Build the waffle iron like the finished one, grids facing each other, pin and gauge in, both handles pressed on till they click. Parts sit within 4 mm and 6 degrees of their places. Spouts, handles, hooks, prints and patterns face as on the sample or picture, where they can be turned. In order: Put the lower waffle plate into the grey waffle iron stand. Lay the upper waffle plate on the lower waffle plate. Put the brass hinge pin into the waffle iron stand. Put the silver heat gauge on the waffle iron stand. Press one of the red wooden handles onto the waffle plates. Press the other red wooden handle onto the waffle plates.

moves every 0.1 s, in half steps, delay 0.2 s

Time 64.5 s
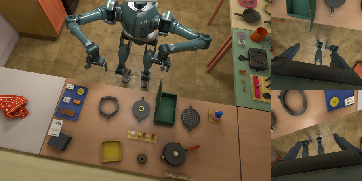C567 R439768409499600500404499527110e400725471 L548769410500600501404500527110e617726436

hold
R500496500 L500496500
R500486500e500486500 L500486500e500486500
R500470500e500470500 L500470500e500470500
R500458500e500458500 L500458500e500458500
R500450500e502454500 L500450500e500454500
R500450500e502454500 L500450500e498454500
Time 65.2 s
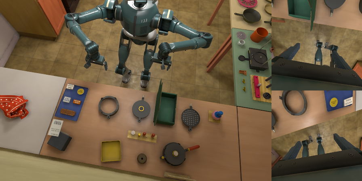C567 R439764409499600500404499527110e400722471 L548765410500600501404500527110e617723436

R500456500e500458500 L500456500e500460500
R500460500e500460500 L500460500e500460500
R500460500e500460500 L500460500e500460500
R500460500e500460500 L500460500e500460500
R500460500e500460500 L500462500e500460500
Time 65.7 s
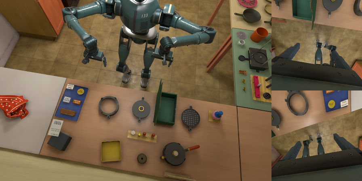C567 R439751409499600500404500527110e400710471 L548752410500600501404500527110e617711436

R500460500e500460500 L500460500e500460500
R500462500e500462500 L500462500e500462500
R500464500e500464500 L500462500e500462500
R500466500e498464500 L500466500e500464500
R500472500e498464500 L500472500e502464500
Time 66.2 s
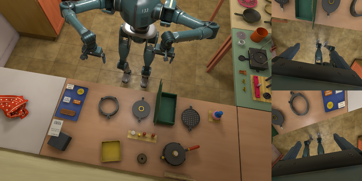C567 R439741409499600500404499527110e400699471 L548742410500600501404500527110e617700436

R500486500e498478500 L500486500e502476500
hold
hold
hold
hold
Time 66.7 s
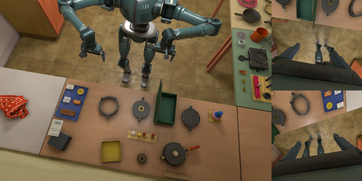C567 R439736409499600500404499527110e400692471 L548737410500600501404500527110e617693436

hold
R500498500 B500501500
B501503500
B502505501
B502508502
B503510502
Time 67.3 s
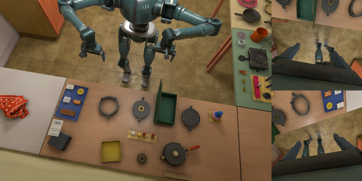C567 R439736409499600500404500527110e400692471 L548737410500600501404500527110e617693435

B504513502
B504515503
B505518503
B506520504
B506522504
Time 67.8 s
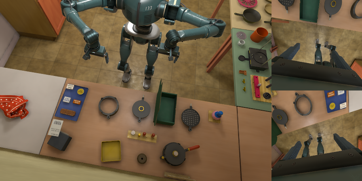C567 R445736405500600500404500526110e406692467 L554737407500600501403500526110e623693433

B506524504
B507527505
B508529505
B509530506
B509531506
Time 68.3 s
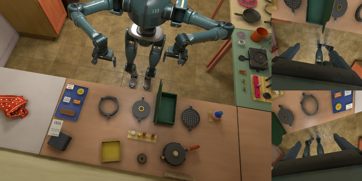C567 R458736397500600500403500525110e418692459 L567737401500600501403500524110e635693428

B509533506
B509535506
B510536506
B511537507
B511538507
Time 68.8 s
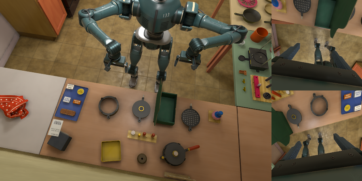C567 R476736387499600500403500523110e434692447 L585737393500600501403500522110e653693422

B511539507
B511540507
B511540507
B511540508
B511541508
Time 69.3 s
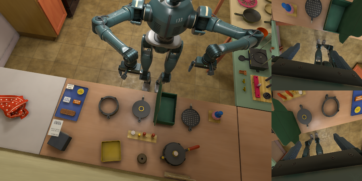C567 R498736375499600500402499520110e455692434 L607737384500600501402500520110e674693414

B511541507
B511541507
B511541507
B511540508
B511539507
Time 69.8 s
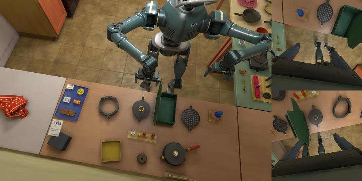C567 R522736363499600500402499517110e477692421 L630737375500600501401500517110e696693408

B511539507
B511538507
B510537507
B510535506
B510534506
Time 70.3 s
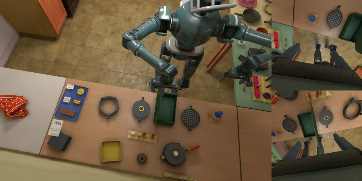C567 R545736352499600500401499515110e498692409 L653737367500600501401500514110e718693401

B509533506
B509531506
B508530505
B508528505
B507526505
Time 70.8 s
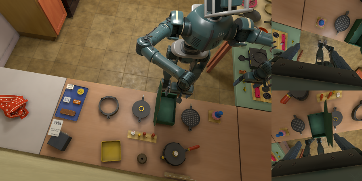C567 R565736343499600500401499512110e517692399 L672737361500600501401500512110e737693397

B507523505
B506521504
B505519503
B504517503
B504515503
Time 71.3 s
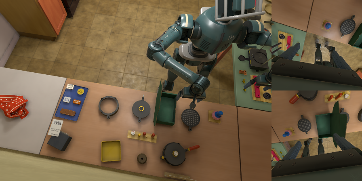C567 R580736337499600500401499511110e531692392 L687737356500600501401500510110e751693393

B504512502
B503510502
B502507501
B501505501
hold
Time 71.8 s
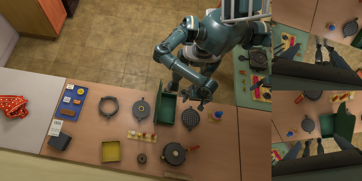C567 R588736334499600500400499510110e539692388 L695737354500600501400500509110e759693392

hold
hold
R502512496500500500460 L490508500500500500460
R508528490500500500460 L478518500500500500460
R514554480500502500460 L460534501500502500460
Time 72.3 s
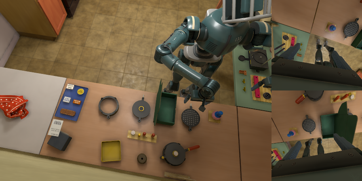C567 R590736333499600500400499510110e540692388 L697737354500600501400500509110e760693391

R519578472500504500460 L440550501500502500460
R523596466500504500460 L424564500500502500460
R525606461500502500464 L416570502500502500460e443504443
R527610459500502498500 L414572502500502500467e435504443
R527610461500504498500 L412572502
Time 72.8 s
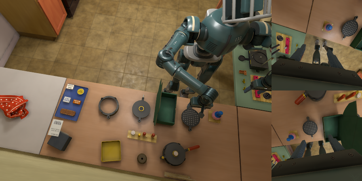C567 R594752328499600500401499512071e544700383 L684747354500600501401500510069e753694383

R525610463498504500500 L412574502498502502500
R525610463498504500500 L414574502498504502500
R525612463 L414574502
R525610465498502498500 L414576500500502500500
R521602468498504498500 L416578500500502500500
